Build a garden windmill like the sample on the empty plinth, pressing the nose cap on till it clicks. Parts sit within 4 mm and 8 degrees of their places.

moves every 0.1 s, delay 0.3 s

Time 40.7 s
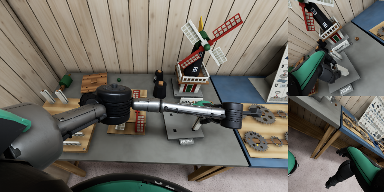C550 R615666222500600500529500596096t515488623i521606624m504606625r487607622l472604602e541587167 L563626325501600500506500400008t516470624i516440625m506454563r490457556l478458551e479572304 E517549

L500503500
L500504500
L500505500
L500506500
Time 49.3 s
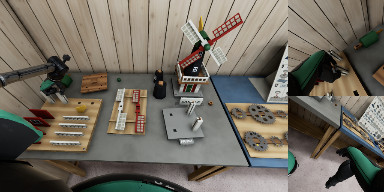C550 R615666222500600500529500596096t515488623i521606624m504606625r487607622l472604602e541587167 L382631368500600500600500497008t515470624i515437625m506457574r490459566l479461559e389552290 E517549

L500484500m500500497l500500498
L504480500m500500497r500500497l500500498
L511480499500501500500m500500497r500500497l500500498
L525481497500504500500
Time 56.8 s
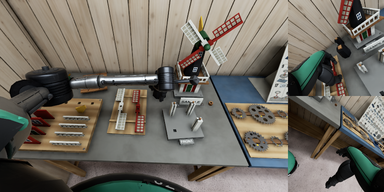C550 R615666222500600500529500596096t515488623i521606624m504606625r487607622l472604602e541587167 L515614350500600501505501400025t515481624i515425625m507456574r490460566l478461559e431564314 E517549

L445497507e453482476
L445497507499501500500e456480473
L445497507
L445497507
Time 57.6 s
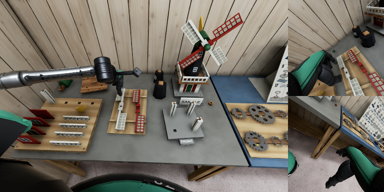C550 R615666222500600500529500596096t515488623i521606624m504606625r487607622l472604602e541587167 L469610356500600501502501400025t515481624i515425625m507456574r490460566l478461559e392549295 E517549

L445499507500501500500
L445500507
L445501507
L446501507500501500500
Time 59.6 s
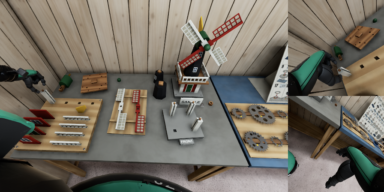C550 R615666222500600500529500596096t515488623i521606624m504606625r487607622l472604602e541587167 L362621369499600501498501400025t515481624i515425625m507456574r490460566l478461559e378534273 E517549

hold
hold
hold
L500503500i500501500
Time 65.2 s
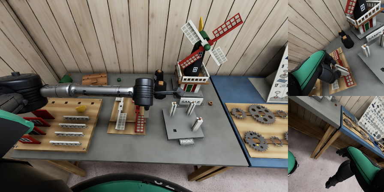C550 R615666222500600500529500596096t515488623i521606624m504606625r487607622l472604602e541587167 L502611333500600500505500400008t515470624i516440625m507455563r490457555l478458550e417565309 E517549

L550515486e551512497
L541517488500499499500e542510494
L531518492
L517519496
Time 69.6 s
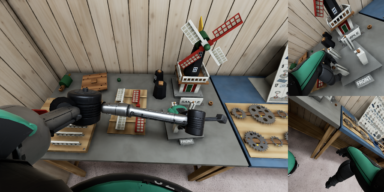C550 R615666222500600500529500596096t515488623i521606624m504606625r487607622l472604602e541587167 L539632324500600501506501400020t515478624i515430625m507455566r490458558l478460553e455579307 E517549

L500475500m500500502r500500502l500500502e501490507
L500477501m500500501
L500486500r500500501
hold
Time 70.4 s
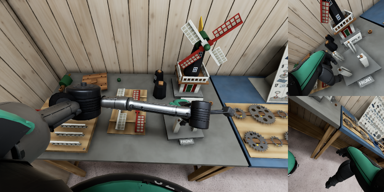C550 R615666222500600500529500596096t515488623i521606624m504606625r487607622l472604602e541587167 L539622323500600501506501400023t515480624i515427625m506457574r490460566l478461560e455575309 E517549

Lt500519502i502480501m499485535
Lt500527499i506474498m499463546
Lt500524497i506481498m501443536
Li506487498m501456516
Lm501474502
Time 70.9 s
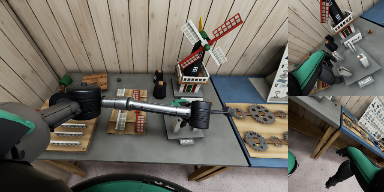C550 R615666222500600500529500596096t515488623i521606624m504606625r487607622l472604602e541587167 L539622323500600501506501400037t515488626i516416627m506456589r490460566l478461560e455575309 E517549

Lm500489499
Lm500494500
B498498504
B492493517
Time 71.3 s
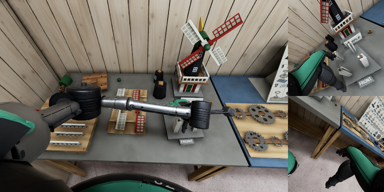C550 R615666222500600500529500596096t515488623i521606624m504606625r487607622l472604602e541587167 L539622323500600501506501400096t515512623i523396625m506398625r490460566l478461560e455575309 E517549

B484486534
B477480549
B473476558
B472475561
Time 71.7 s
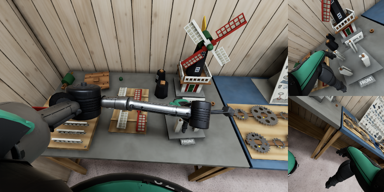C550 R615666222500600500529500596096t515488623i521606624m504606625r487607622l472604602e542587166 L539622323500600501506501400096t515512623i524396625m506394625r490460566l478461560e456575308 E517549

B474477555
B480482543
B488489527
hold
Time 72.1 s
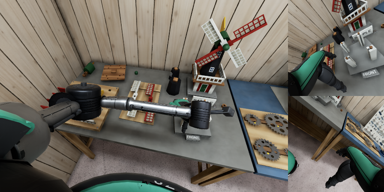C550 R615666223500600500529500596096t515488623i521606624m504606625r487607622l472604602e541587168 L539622324500600501506501400096t515512623i524396625m506394625r490460566l478461560e455576310 E517549

hold
hold
hold
hold
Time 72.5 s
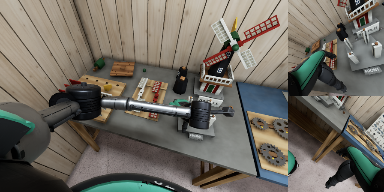C550 R615666223500600500529500596096t515488623i521606624m504606625r487607622l472604602e541587168 L538622324500600501506501400096t515512623i524396625m506394625r490460566l478461560e455576310 E517549

hold
hold
hold
hold
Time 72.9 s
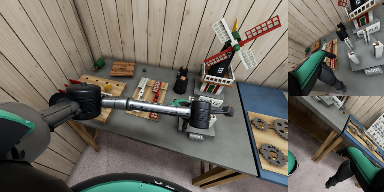C550 R615666223500600500529500596096t515488623i521606624m504606625r487607622l472604602e541587167 L539622324500600501506501400096t515512623i524396625m506394625r490460566l478461560e455576310 E517549

hold
L493493503t500498501i500502501m500502500
L485486507t500493501i500508500m500508500
L473484514500501500500t500489501i500511500m500512500
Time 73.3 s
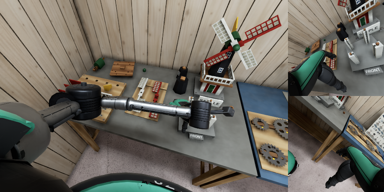C550 R615666222500600500529500596096t515488623i521606624m504606625r487607622l472604602e541587167 L539622323500600501506501400096t515512623i524396625m506394625r490460566l478461560e455575309 E517549

L463487519500503500500t500486501i500511500m500512500
L456491522500503500500i500511500m500512500e451487504
L453493522500503500500t500495499i500512500m500512500e449485501
L452494523499504500500t500497498i500511500m500512500e448484496
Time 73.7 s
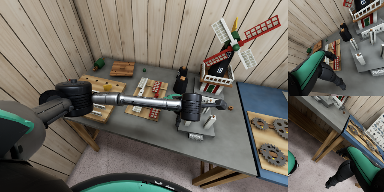C550 R615666222500600500529500596096t515488623i521606624m504606625r487607622l472604602e541587167 L530617328500600501505501400085t515505624i523406625m506404625r490460566l478461560e449574311 E517549

L453496523500504501500t500492499i500511500m500512500e449484492
L453497523500503500500t500490500i500512500m500512500e451482488
L453498523500503500500t500488500i500512500m500512500e453481484
L452498524500504500500t500489500i500511500m500512500e456480481
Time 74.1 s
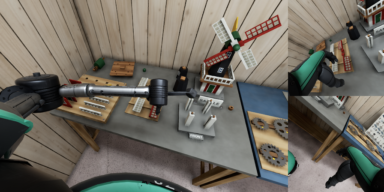C550 R615666222500600500529500596096t515488623i521606624m504606625r487607622l472604602e541587167 L511614337501600501500501400060t515495624i523420626m506419625r490460566l478461560e427568311 E517549

L452499524500504500500t500489500i500506500m500505500e459479479
L452500523500503500500t500490500i500504500m500505500e463479478
L453500523500503500500t500496500m500501500e468478478
L453501523500503500500t500496499i500504499m500505499r500500499l501500499
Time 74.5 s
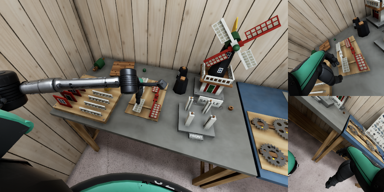C550 R615666222500600500529500596096t515488623i521606624m504606625r487607622l472604602e541587167 L491613347500600501494501400032t515481624i523435626m506434626r490460566l478461560e407560305 E517549

L453501524500504500500t500498500i500500499m500501500r500500501l501500500
L453502523500504500500t500498500i500501500m500501500r500500501
L452502524500503500500t500491498i500503499m500503498r500500499l500500499
L452502524500503500500t500498500i500499500m500499500r500500499l500501500
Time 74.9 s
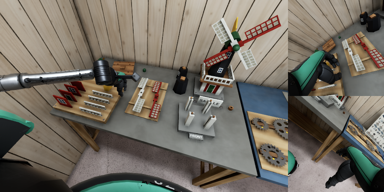C550 R615666222500600500529500596096t515488623i521606624m504606625r487607622l472604602e541587167 L471613357500600501490501401021t515473624i523438625m506437625r490460566l479461559e393551296 E517549

L453502524500504500500t500497500i500501500m500501500l500501500
L453503523500504500500t501493498i499503499m500503499r500499498l500500499
L452504523500503500500t500501501i500498501m500499501r500500501l500499500
L452505523500503500500
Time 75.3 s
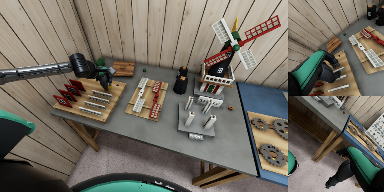C550 R615666222500600500529500596096t515488623i521606624m504606625r487607622l472604602e541587167 L453614366500600501485501401013t515468623i523440624m506439624r490460565l479461559e386544288 E517549

L453506523501503500500m500497501
L453506523501504500500
L453507523500504500500
L454508524500504500500
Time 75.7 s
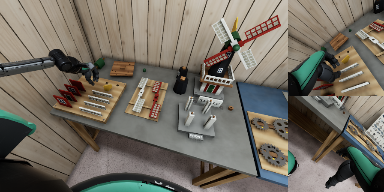C550 R615666222500600500529500596096t515488623i521606624m504606625r487607622l472604602e541587167 L433616376501600501480501402015t515468624i523438625m506438625r490460566l478461559e383542284 E517549

L455510523500503501500
L455512522501503501500
L459514520501503500500
L468517516e514514517
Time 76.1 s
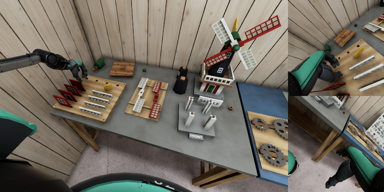C550 R615666222500600500529500596096t515488623i521606624m504606625r487607622l472604602e541587167 L410619387501600501474501403018t515470625i523437626m506437625r490460566l478460559e384543285 E517549

L478521510500501501500
L489520506
L497519502
L500512500
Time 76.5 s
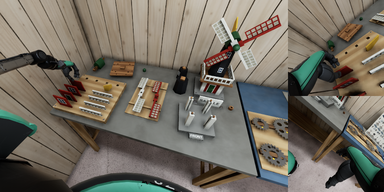C550 R615666222500600500529500596096t515488623i521606624m504606625r487607622l472604602e541586167 L395625395501600502472502404018t515470625i523437626m506437625r490460566l478460559e390549292 E517549

hold
hold
L500504500
L500507500
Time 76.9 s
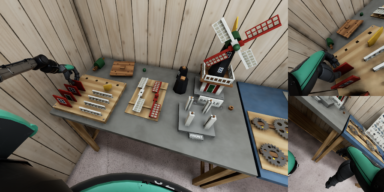C550 R615666222500600500529500596096t515488623i521606624m504606625r487607622l472604602e541586167 L393632395500600501471501404018t515470625i523437626m506437625r490460566l478460559e393553295 E517549

L501506500
hold
hold
Lt500495500i500504500m500502500
Lt500493500i500506500m500505500
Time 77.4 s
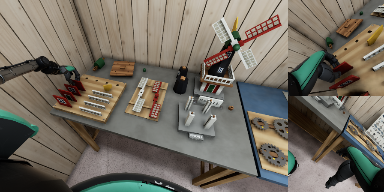C550 R615666222500600500529500596096t515488623i521606624m504606625r487607622l472604602e541586167 L393634395499600502471501404018t515470625i523437626m506437625r490460566l478460559e394554295 E517549

Lt500493499i500507499
Lt500494499i500507499m500505500
Lt500495500i500506500m500505500
Lt500501500i500499500m500505500
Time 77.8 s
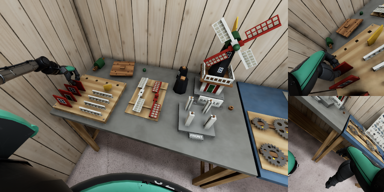C550 R615666222500600500529500596096t515488623i521606624m504606625r487607622l472604602e541586167 L393634395500600502471501404009t515465625i524441626m506440625r490460566l478460559e394554295 E517549

Lt500499499i500501499m500501499
Lt501490496i499505498m500503498r500500499l500500499
Lt502481493i498509497m500506496r500500497l500500497
Lt502478491i497511496m499509495l501500497
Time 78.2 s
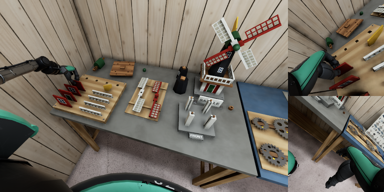C550 R615666222500600500529500596096t515488623i521606624m504606625r487607622l472604602e541586167 L393634395500600502471501404004t515464625i524445626m506445626r490460566l478460559e394554295 E517549

L500498500r500500497
L500492500t502480492r500500497l501499498
L500484500l501499498
L500478499r500500497l500500498
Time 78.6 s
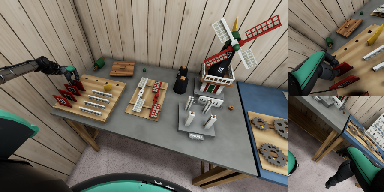C550 R615666222500600500529500596096t515488623i521606624m504606625r487607622l472604602e541586167 L393634395500600502471501404001t515461624i523445625m506445625r490460563l479460557e394554295 E517549

L502475499r500500497l500500498
L508471497501500500500
L518469495m500508496r500499497l500499498
L531469491502500500500
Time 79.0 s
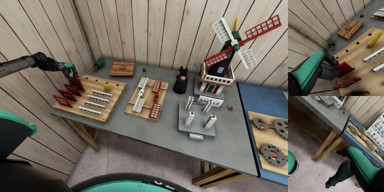C550 R615666222500600500529500596096t515488623i521606624m504606625r487607622l472604602e541586167 L393627395499600502471502404001t515461624i523445625m505445625r490460560l479460554e392552294 E517549

L541471488503500500500
L548475486504500500500r500499499l500499499
L551479485503499500500
L552483485503499499500
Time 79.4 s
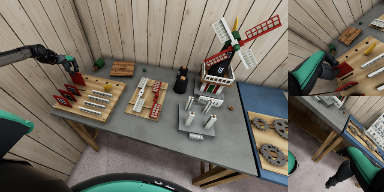C550 R615666222500600500529500596096t515488623i521606624m504606625r487607622l472604602e541586167 L403614393499600505471504404001t515461624i523445625m505445625r490459557l478459552e387545289 E517549

L553484485504499499500t502481492i498511495r499498499
L553486484504500500500
L553488484503500500500
L553489485503499500500
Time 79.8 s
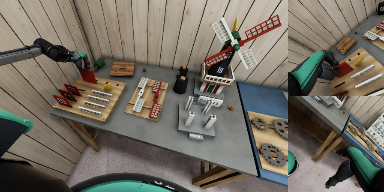C550 R615666222500600500529500596096t515488623i521606624m504606625r487607622l472604602e541586167 L424606387500600510472509404001t515461624i523445625m505445625r490459556l478458551e383540284 E517549

L554490485503499500500e509505514
L554491484504500500500
L554491484504500500500
L554494484503499500500
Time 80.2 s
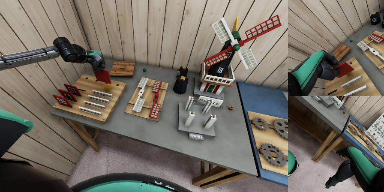C550 R615666222500600500529500596096t515488623i521606624m504606625r487607622l472604602e541586167 L447601380499599515473514405001t515461624i523445625m505445625r490457556l478458551e384541286 E517549

L554493485503499500500
L555494484504500501500
L555494484504500501500e531515527
L554495484504500500500
